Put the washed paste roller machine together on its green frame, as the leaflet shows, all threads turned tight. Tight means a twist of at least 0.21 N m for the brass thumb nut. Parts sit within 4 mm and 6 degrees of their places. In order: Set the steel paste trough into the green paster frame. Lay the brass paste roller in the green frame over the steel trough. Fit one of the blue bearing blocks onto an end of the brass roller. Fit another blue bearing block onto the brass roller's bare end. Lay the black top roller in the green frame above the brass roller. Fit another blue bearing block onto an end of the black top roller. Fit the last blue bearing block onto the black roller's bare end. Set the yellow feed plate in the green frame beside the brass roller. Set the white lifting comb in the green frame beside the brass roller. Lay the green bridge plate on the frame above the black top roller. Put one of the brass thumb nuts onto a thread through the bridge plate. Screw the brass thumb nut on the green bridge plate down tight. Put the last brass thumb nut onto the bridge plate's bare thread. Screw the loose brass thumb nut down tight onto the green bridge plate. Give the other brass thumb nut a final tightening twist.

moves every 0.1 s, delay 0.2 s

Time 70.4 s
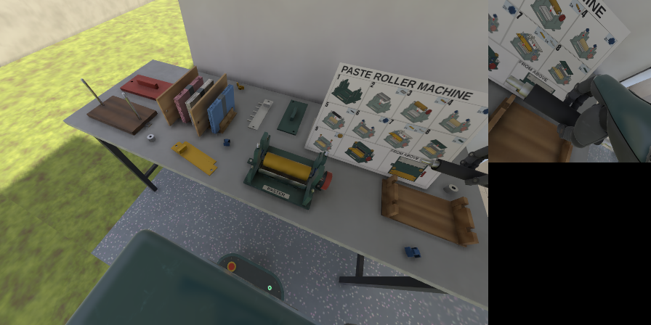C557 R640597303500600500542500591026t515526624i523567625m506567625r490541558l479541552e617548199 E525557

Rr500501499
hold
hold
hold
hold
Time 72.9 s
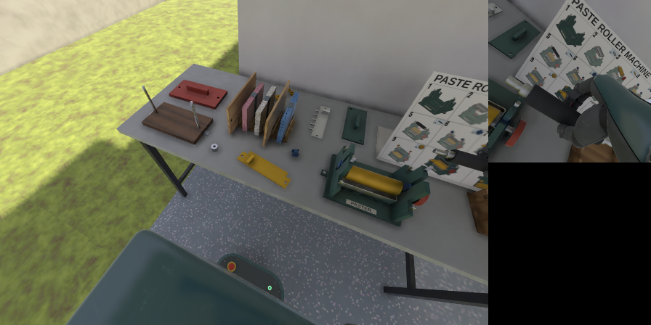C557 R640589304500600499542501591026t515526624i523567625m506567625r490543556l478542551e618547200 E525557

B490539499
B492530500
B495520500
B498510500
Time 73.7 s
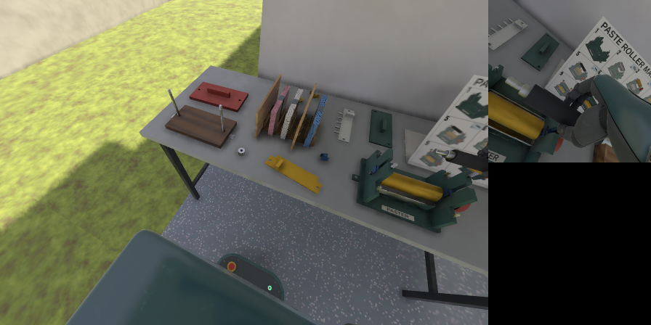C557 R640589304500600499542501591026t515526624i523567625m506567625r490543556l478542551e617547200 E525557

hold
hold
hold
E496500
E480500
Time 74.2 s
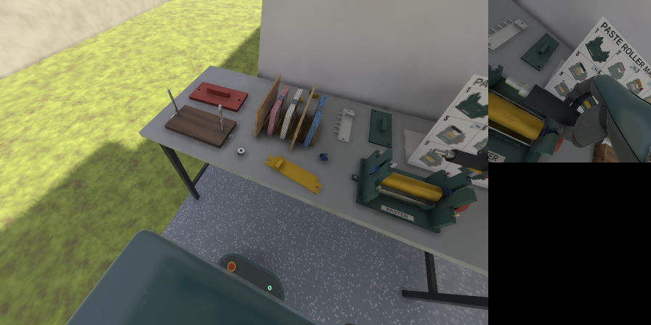C557 R640589304500600499542501591026t515526624i523567625m506567625r490543556l478542551e617547200 E525557

E451500
E417500
E386500
E363500
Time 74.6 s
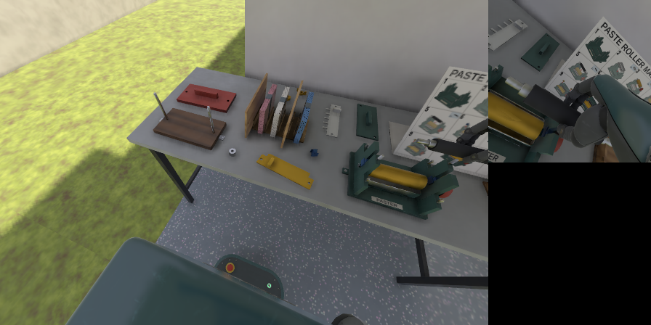C557 R631589319500600499532501595026t515526624i523567625m506567625r490543556l478542551e620546213 E519557

E353500
E356500
E371500
E398500
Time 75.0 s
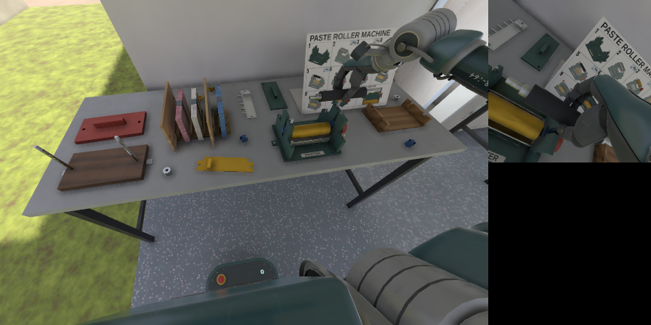C557 R575589371500600500484501599026t515526624i523567625m506567625r490543556l478542551e614546273 E491557

E433500
hold
hold
hold
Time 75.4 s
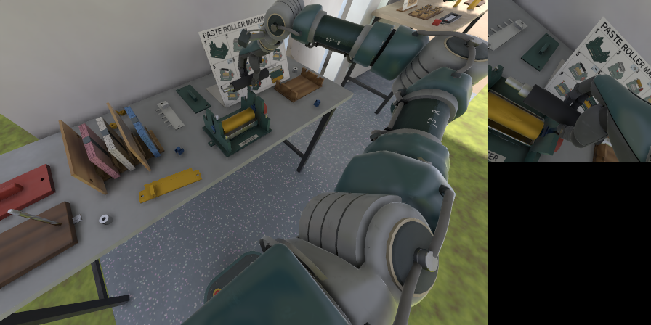C557 R498589392501600500438501579026t515526624i523567625m506567625r490543556l478542551e580546324 E462557

hold
hold
hold
R487505485
R474510473
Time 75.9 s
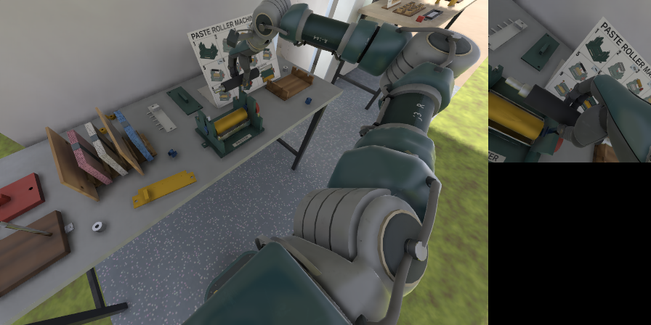C557 R493589392501600500436501577026t515526624i523567625m506567625r490543556l478542551e577546327 E461557

R470512469
R476511475
R484512482500500501500
R490510489
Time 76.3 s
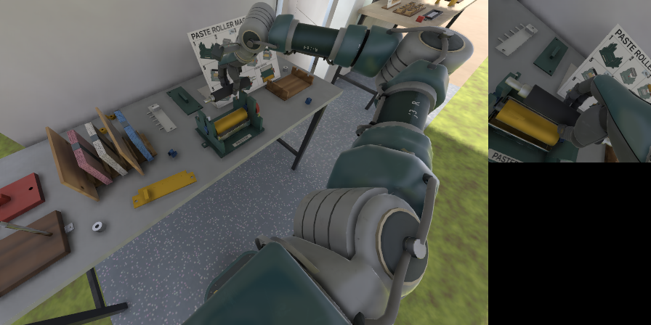C557 R484593382501600500436501577026t515526624i523567625m506567625r490543556l478542551e575546328 E461557

R496506494
hold
hold
R500499499
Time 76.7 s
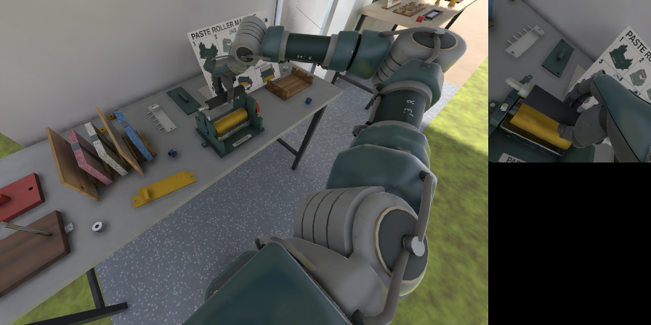C557 R480597378500600500436500577026t515526624i523567625m506567625r490543556l478542551e573546329 E461557

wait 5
R501508500501500499500
R502518501
R502522500
R501520499
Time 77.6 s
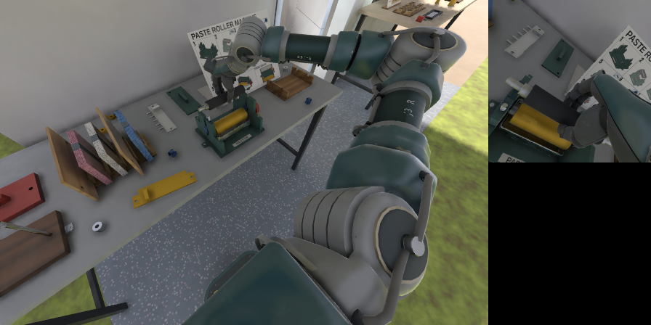C557 R480598379500600500436500577026t515526624i523567625m506567625r490543556l478542551e573547329 E461557

R500522498e498500501
R500526498
R500522499
R500517498
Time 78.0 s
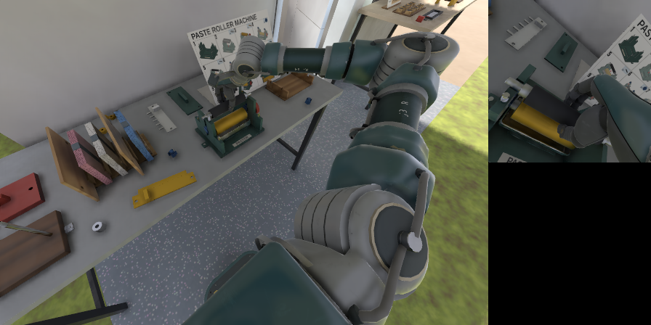C557 R481607379501600501436500577026t515526624i523567625m506567625r490543556l478542551e573548330 E461557

R500508498
hold
hold
R500500499t502516496i499492499m500492497
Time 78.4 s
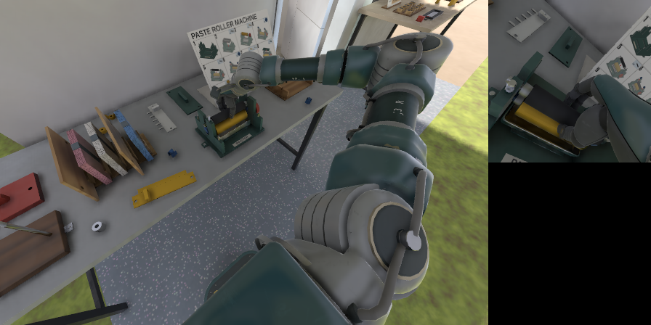C557 R481615379501600501436500577026t515526624i523567625m506567625r490543556l478542551e572549330 E461557

Rt501506499i500497500m500497499
Rt500499500i500501500m500501500
Rt500499500m500501500
Rt500499500i500502500m500502500
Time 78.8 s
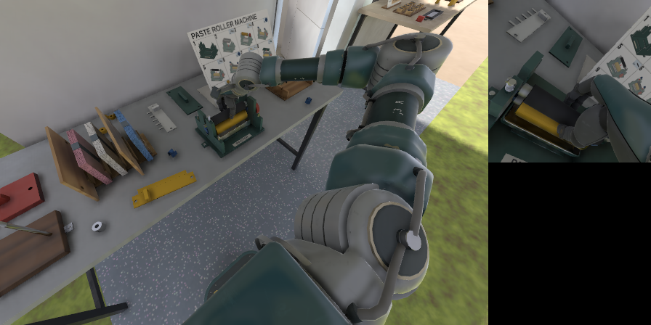C557 R481615379501600501436500577028t515525625i524567626m507568625r490543556l478542551e572549330 E461557

Rt500498500i500502500m500502500
Rt500495500i500506500m500505500r500499501l500499501
Rt500494500i500507500m500506500r500499502
Ri500505500r500498506l500499504
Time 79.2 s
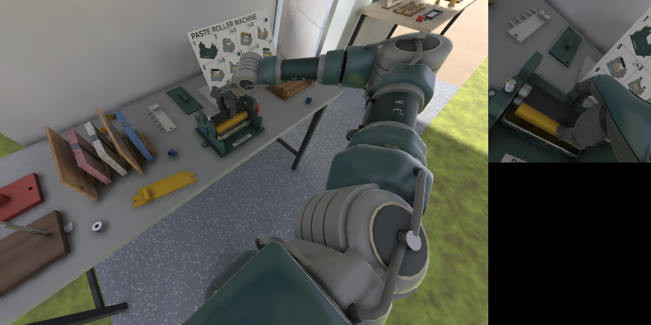C557 R481615379501600501436500577032t515523625i524570626m507570625r490543556l478542551e572549330 E461557

Rr500499504
Rm500501500l501499506
Rr500498503
Rr500498503l501499504
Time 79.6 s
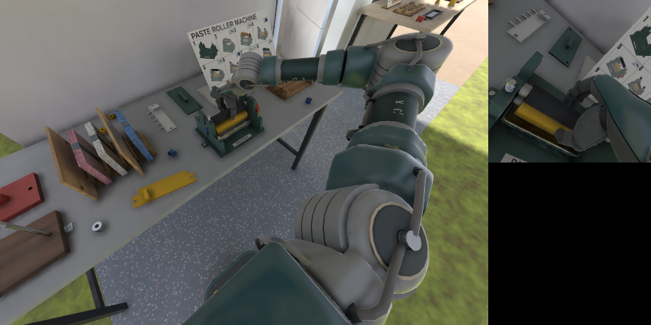C557 R481615379501600501436500577043t515518625i524576626m507576625r490541560l478540554e572549330 E461557

R499496498r500499503
R499489498
R499479499r500501501
R500471499r500501501
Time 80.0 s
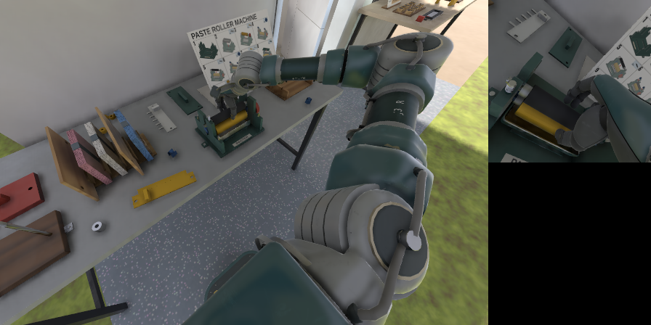C557 R481613379501600501436500577044t515517625i524576626m507576625r490539564l479539559e572549330 E461557

R500464499r500501501
R500462499t500501500i500499500
R497470498500498500500r500500501
R493481496499496501500m500499500
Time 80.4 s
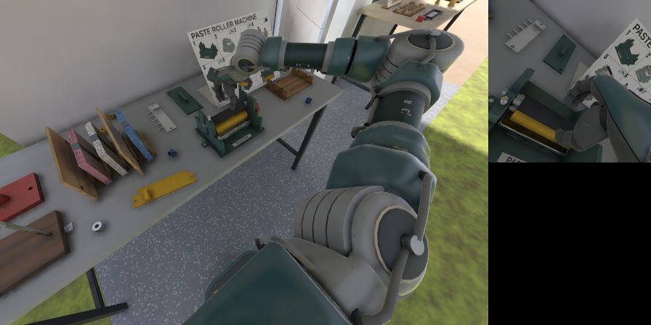C557 R481601379501600501436500577044t515517625i524576626m507576625r490540565l479539560e573547329 E461557

R486491491499495501500
R477495485499495502500t500501500i500499500
R465499477498494502500m500499500e480488510
R457502473498494501500
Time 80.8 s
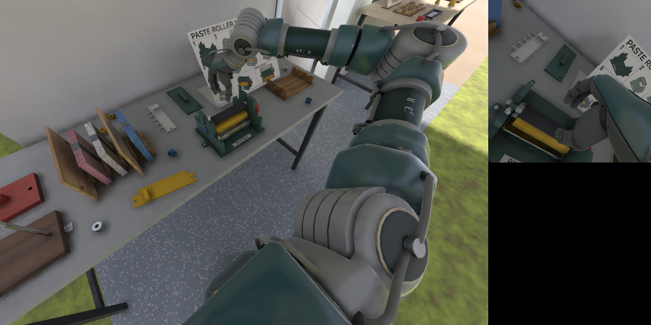C557 R477593377499600500432500573042t515518625i524575626m507575625r490540566l479539560e572545330 E461557

R456503473499495501500t500501500i500499500m500499500
R459504474499495502500
R463503476498495502500t500505499i500497499m500498499r500500499l500500499
R464503478498495502500t500501500i500499500m499500500r499500500l500501500e473491508
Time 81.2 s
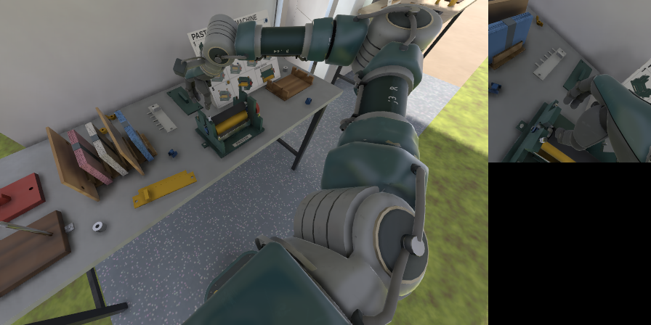C557 R460594366498600497426500568040t515519625i524574626m507574625r490540566l479539560e562541335 E461557

R465504479499495502500t500504500i500498500m500498500r500500499
R466506479499494501500t499500500i500500501r500500501l500500501
R469510480498494501500m500499500
R473513482498495502500t500499500
